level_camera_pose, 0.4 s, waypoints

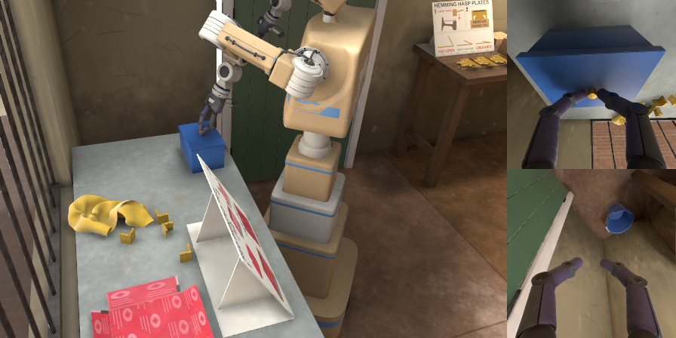R 31 778 1964, -45 88 15, -36 -2 -93, 26, tips 0 -22 146, 0 21 147. L -145 892 1440, -40 90 -17, 38 -1 -92, 15, tips 0 16 145, 0 -15 146. Base. Camera 1018, 3 59 81, 100 -5 0
R508695741455588515464498407026t500500500i500500500 L464723610460590483538499408015t500500500i500500500 B500500500

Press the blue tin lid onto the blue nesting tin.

L464712610460590483538499408032t500509500i500490501
